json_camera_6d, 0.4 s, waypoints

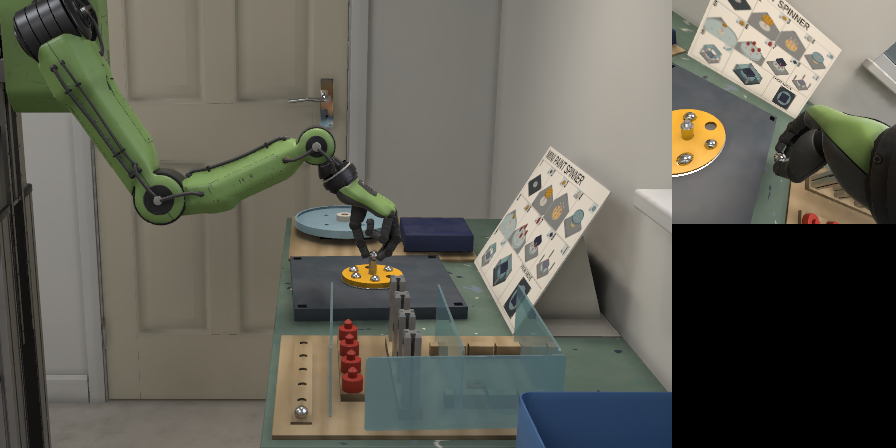R 68 50 1688, -1 96 26, 99 4 -10, 13, tips 15 32 124, 24 61 125, 7 60 126, -10 42 58. Base. Camera 627, 1 -96 -27
{"arm": {"position": [0.068, 0.050, 1.688], "rotation": [0.104, -0.260, 0.960, 0.995, 0.041, -0.096], "gripper": 0.013, "thumb": [0.015, 0.032, 0.124], "index": [0.024, 0.061, 0.125], "middle": [0.007, 0.060, 0.126], "ring": [-0.010, 0.042, 0.058]}, "base": [0.000, 0.000, 0.000]}

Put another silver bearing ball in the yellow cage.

{"arm": {"position": [0.103, 0.051, 1.802], "rotation": [-0.192, -0.260, 0.946, 0.981, -0.036, 0.189], "gripper": 0.000, "thumb": [0.015, 0.039, 0.122], "index": [0.023, 0.058, 0.124], "middle": [0.006, 0.056, 0.124], "ring": [-0.010, 0.042, 0.058]}, "base": [0.000, 0.000, 0.000]}
